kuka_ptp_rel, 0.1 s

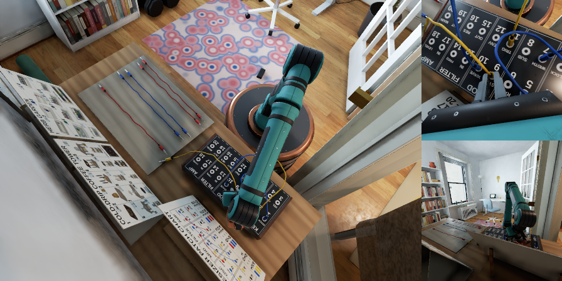R joints -14 16 94 -11 99 -20, 686 107 92, -43 -30 -85, -57 82 0, 11. Base. Camera 1005 149 1113, -39 -23 -89, -60 79 6

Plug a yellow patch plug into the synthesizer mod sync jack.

PTP_REL {A1 0.00, A2 0.08, A3 0.17, A4 0.01, A5 -0.25, A6 0.05}
GRIP(0.0)
